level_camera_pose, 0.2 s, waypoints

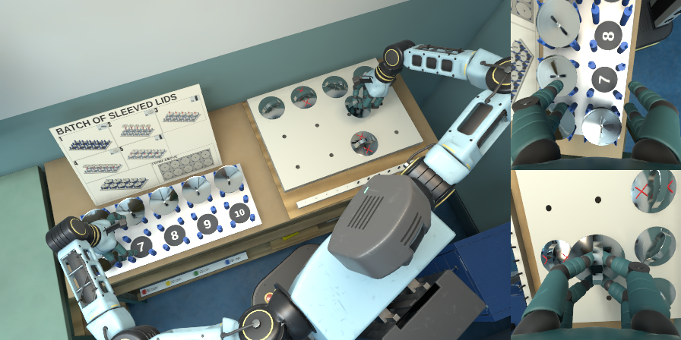R 333 1114 650, -26 96 -13, -24 7 97, 0, tips 18 -1 129, 19 8 129, -19 7 129, -19 -3 129. L -372 1124 225, 26 95 16, 40 5 -92, 88, tips 19 52 131, 19 -53 131, -19 -52 131, -19 52 131. Base. Camera 2057, 0 93 36, 100 0 0
R583779412474596487476507597000t500500500i500500500m500500500r500500500 L407781306526595516540505408088t500500500i500500500m500500500r500500500 B500500500

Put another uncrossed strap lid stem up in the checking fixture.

R565774402455586475467511594000t500517490i500473484m500474484r500525484 L421776315545584529545507411088t500501500
